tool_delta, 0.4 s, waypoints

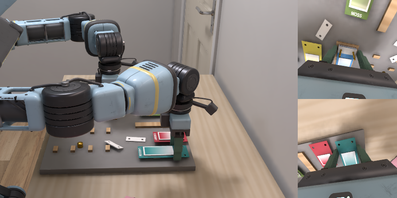R 88 574 875, 0 100 0, 8 0 -100, 56. L -105 564 1094, 2 100 -1, 7 -1 -100, 63. Base. Camera 1410, 1 44 90, 100 -3 0

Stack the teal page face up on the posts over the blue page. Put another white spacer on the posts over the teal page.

R494494483500500500490 L500499481500500500502
